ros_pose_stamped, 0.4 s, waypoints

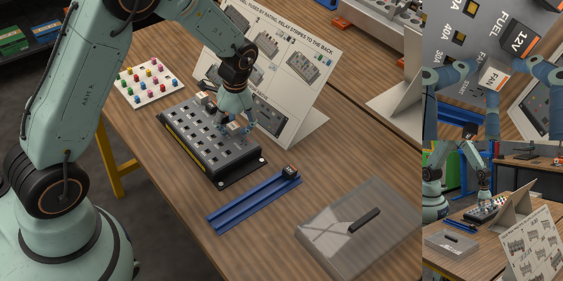R 442 -58 69, 2 0 -100, 98 -22 2, 45, tips 0 -28 146, 29 18 147, -25 14 146. Base. Camera -138 -516 861, 48 45 -76, 68 -73 0
pose: {position: {x: 0.4420, y: -0.0581, z: 0.0692}, orientation: {x: 0.780, y: 0.626, z: 0.011, w: 0.006}}
gripper: {position: 0.0450}
thumb: {thumb_x: 0.0000, thumb_y: -0.0284, thumb_z: 0.1462}
index: {index_x: 0.0292, index_y: 0.0181, index_z: 0.1471}
middle: {middle_x: -0.0249, middle_y: 0.0143, middle_z: 0.1463}
base: {forward: 0.0000, left: 0.0000, turn_left: 0.000}

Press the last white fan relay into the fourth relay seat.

pose: {position: {x: 0.4418, y: -0.0824, z: 0.1105}, orientation: {x: 0.779, y: 0.626, z: 0.010, w: 0.006}}
gripper: {position: 0.0518}
thumb: {thumb_x: 0.0000, thumb_y: -0.0324, thumb_z: 0.1462}
index: {index_x: 0.0314, index_y: 0.0174, index_z: 0.1463}
middle: {middle_x: -0.0279, middle_y: 0.0163, middle_z: 0.1463}
